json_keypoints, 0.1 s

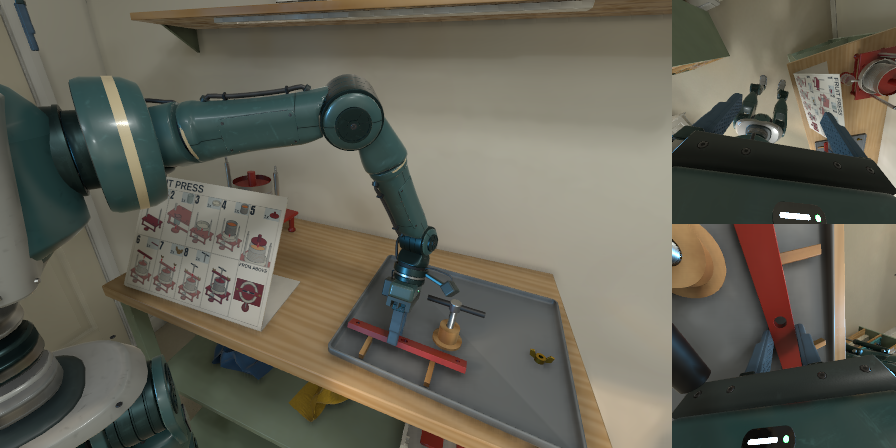R -181 -581 28, -17 35 -92, -41 82 39, 32. L 412 -65 553, 0 0 -100, 0 -100 0, 110. Base. Camera -478 -198 522, 72 -53 -45, -59 -81 2
{"right": {"points": [-160.1, -622.3, 138.1, -170.1, -601.9, 17.5, -191.5, -559.3, 37.5]}, "left": {"points": [411.4, -65.3, 673.4, 411.6, -130.4, 553.4, 411.5, -0.4, 553.3]}, "base": [0.0, 0.0, 0.000]}

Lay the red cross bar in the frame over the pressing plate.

{"right": {"points": [-160.2, -622.5, 150.1, -176.6, -589.0, 35.5, -185.0, -572.3, 43.5]}, "left": {"points": [411.3, -65.7, 673.4, 411.5, -130.7, 553.4, 411.3, -0.7, 553.4]}, "base": [-0.1, 0.0, 0.000]}
